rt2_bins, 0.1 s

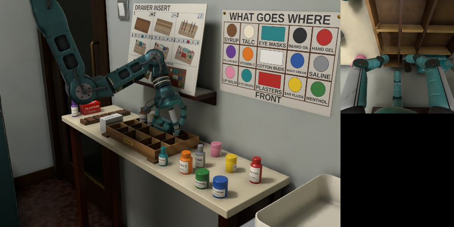R 481 -59 904, 30 7 -95, 24 96 15, 45, tips 0 -31 152, 27 15 152, -26 15 153. Base. Camera -54 -1131 1335, 41 86 -31, 90 -44 -1

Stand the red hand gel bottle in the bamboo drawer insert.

0 127 112 130 124 122 133 191 128 124 130 133 131 130 123 130 130 128 128 128
